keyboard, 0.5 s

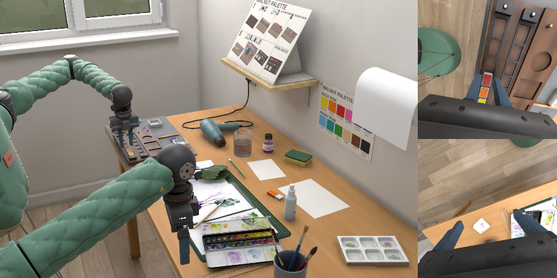R -80 667 848, 0 100 0, -24 0 97, 110. L -354 804 1671, 0 100 0, 93 0 38, 27. Base. Camera 857, -1 43 90, 100 2 0

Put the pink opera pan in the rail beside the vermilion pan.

R> a1 L> a37 r18 w88 e9
